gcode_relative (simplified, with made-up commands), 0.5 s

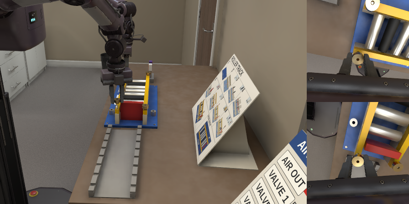R 430 -57 99, 0 1 -100, 93 36 0, 25. L 430 340 98, 0 0 -100, 15 -99 0, 25. Base. Camera 565 -1103 573, 0 91 -42, 100 1 3

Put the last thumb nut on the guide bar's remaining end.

T1 G91 G1 X-0.2 Y-0.4 Z-13.7 A-0.1 B0.1 C0.5 S0.3
T2 G91 G1 X-0.5 Y-0.9 Z-11.2 A0.0 B0.0 C0.0 S0.0
